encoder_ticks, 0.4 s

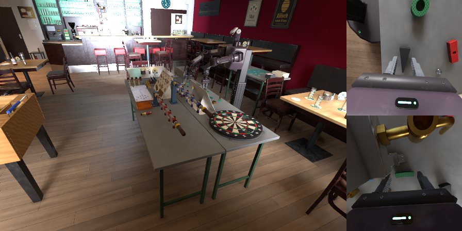R joints 82 16 -126 47 -61 9 25, 610 -267 41, 4 -19 -98, -98 -22 0, 71. L joints 79 6 -114 89 -65 -11 105, 381 -21 42, 0 0 -100, 93 37 0, 38. Torso joints 786. Base. Camera 901 2243 852, -3 -87 -50, -100 2 2
2983,2234,616,2579,1358,2145,2333,71,2944,2113,749,3060,1314,1923,3239,38,786,0,0,2048

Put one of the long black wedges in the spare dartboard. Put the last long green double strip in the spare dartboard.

2958,2219,611,2546,1375,2147,2327,71,2925,2108,737,3039,1331,1913,3224,38,787,0,0,2048
